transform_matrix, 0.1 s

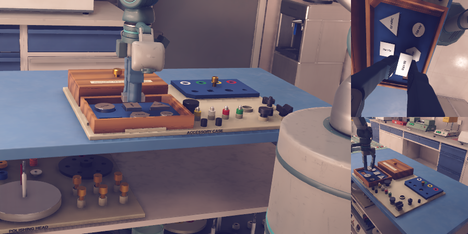R 296 477 81, 1 0 -100, -95 -31 -1, 27. Base. Camera -906 343 455, 94 2 -33, 5 -100 8
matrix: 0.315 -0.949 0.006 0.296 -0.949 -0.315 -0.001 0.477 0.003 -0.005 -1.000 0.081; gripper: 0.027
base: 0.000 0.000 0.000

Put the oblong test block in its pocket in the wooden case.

matrix: 0.372 -0.928 0.005 0.266 -0.928 -0.372 -0.002 0.509 0.004 -0.004 -1.000 0.068; gripper: 0.017
